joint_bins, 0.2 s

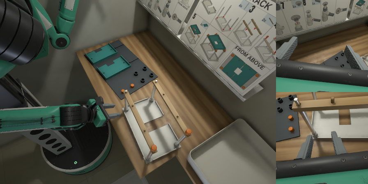R joints -56 -13 17 137 37 -34 140, 256 -300 965, 79 0 -62, 1 -100 2, 43. L joints 15 -4 2 134 25 -93 157, 556 155 1233, 75 -45 -48, -54 -84 -6, 110. Torso joints 848. Base. Camera 137 -609 1610, 34 44 -83, 84 -54 6

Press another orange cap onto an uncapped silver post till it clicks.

132 130 105 117 103 139 140 99 128 128 128 128 128 128 128 255 129 128 128 128
